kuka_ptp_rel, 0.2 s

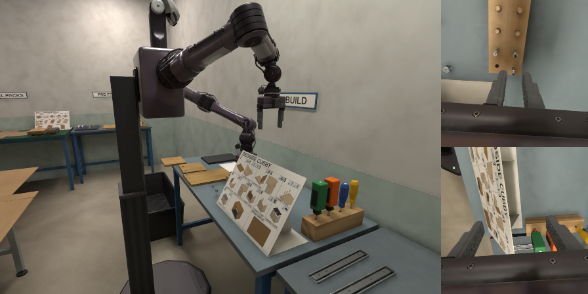R joints 130 57 -127 112 -80 18 50, 445 -292 412, 0 0 -100, 100 0 0, 90. L joints 63 -5 -96 48 -69 -18 50, 481 -49 101, 0 0 -100, 100 0 0, 22. Torso joints 926. Base. Camera -139 -1062 556, 40 88 -24, 91 -42 0

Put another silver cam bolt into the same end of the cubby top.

L: PTP_REL {A1 -1.02, A2 -1.42, A3 -0.76, A4 -2.92, A5 1.52, A6 0.39, A7 -1.43}
